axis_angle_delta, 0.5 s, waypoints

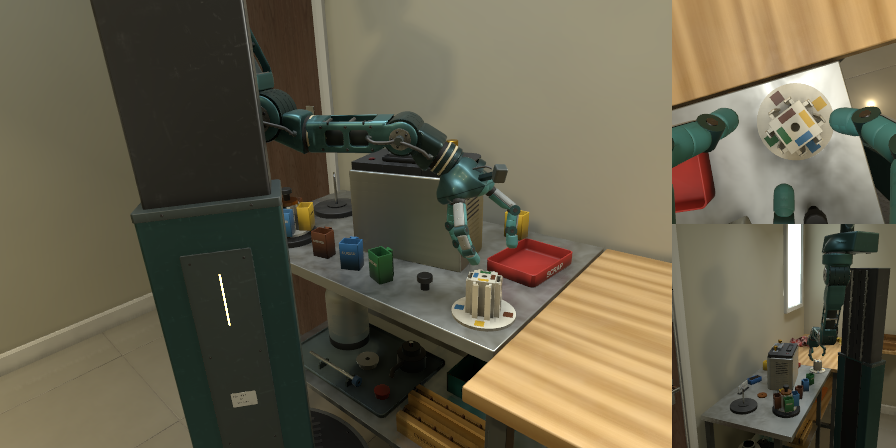R -186 -452 121, -33 -18 -93, 14 96 -24, 79, tips 0 -48 152, 42 24 153, -41 24 153. Base. Camera -878 -137 470, 93 -9 -36, -12 -99 -9

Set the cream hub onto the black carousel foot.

position: -1.5 0.3 0.2; rotation: -0.32 -0.04 -0.95 6.9; gripper: 7.9; thumb: 0.0 0.0 0.0; index: 0.0 0.0 0.0; middle: -0.1 0.0 0.0
base: 0.0 0.0 0.0
